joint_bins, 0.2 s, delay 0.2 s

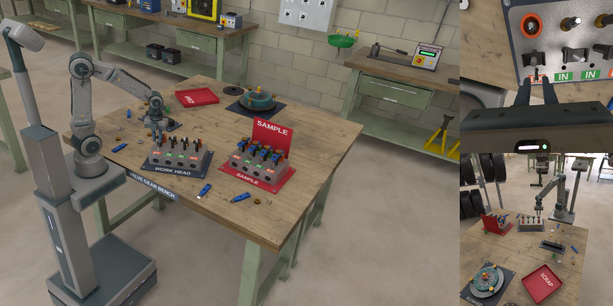R joints 11 0 -27 128 0 52 -62, 325 -210 1110, -1 0 -100, 40 -92 0, 20. Torso joints 589. Base. Camera -781 -1297 2050, 72 42 -55, 54 -84 6

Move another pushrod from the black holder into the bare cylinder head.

118 127 139 116 128 140 148 57 128 128 128 128
